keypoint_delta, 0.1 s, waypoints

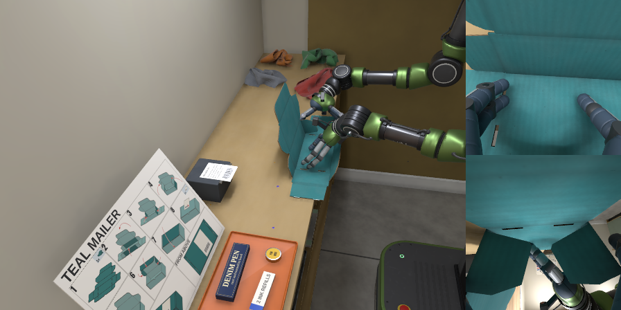R 247 780 1216, -18 55 -82, 98 -1 -22, 126, tips 0 -103 127, 12 86 139, -12 98 132. L 187 792 1087, -61 78 14, 29 7 95, 89, tips 0 54 145, 12 -52 147, -12 -52 146. Base. Camera 1674, -6 58 82, 100 10 0

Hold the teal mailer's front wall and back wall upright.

R499498500497498503495500498t500500500i500494503m500499500 L500506502505505500501501492t500503500i500500500m500505500 B500500500
